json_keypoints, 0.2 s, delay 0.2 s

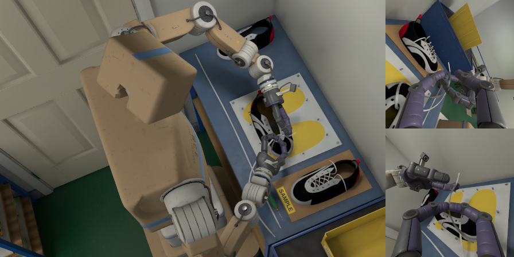R 390 -29 159, 70 69 -18, 47 -64 -60, 0, tips 0 -8 130, 0 4 131. L 418 -30 190, -2 -95 -31, -47 -26 85, 19, tips 0 18 146, 0 -18 147. Base. Camera 51 -580 1660, 5 43 -90, 92 -37 -12
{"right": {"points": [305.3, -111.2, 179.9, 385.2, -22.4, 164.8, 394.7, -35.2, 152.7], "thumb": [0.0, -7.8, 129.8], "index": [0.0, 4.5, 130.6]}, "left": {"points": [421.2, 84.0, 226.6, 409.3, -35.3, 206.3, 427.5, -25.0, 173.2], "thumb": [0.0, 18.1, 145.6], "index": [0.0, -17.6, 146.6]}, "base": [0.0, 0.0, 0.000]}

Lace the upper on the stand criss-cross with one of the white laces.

{"right": {"points": [305.5, -111.9, 180.1, 385.3, -23.0, 164.7, 394.7, -35.9, 152.6], "thumb": [0.0, -5.5, 128.5], "index": [0.0, 0.3, 128.3]}, "left": {"points": [420.3, 71.1, 223.2, 411.8, -46.3, 196.9, 423.5, -39.7, 175.7], "thumb": [0.0, 12.0, 146.5], "index": [0.0, -9.1, 146.6]}, "base": [0.1, 0.0, 0.000]}
